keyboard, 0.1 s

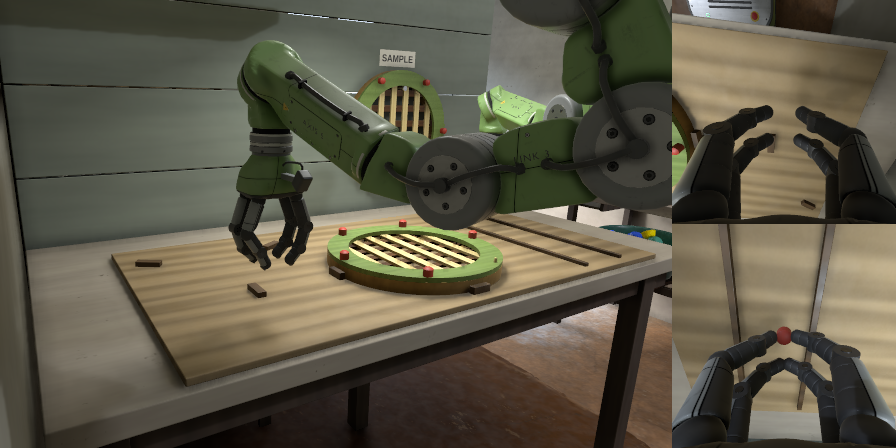R 394 278 1294, 0 100 0, -80 0 -59, 13, tips 18 -14 146, 18 15 146, -18 6 145, -18 -6 145. L -89 238 720, 0 100 0, -80 0 -59, 24, tips 19 20 146, 18 -20 147, -18 -20 146, -18 20 147. Base. Camera 350, 1 25 97, 100 -3 0

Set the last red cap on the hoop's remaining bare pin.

R> a5 r4 s23 x13
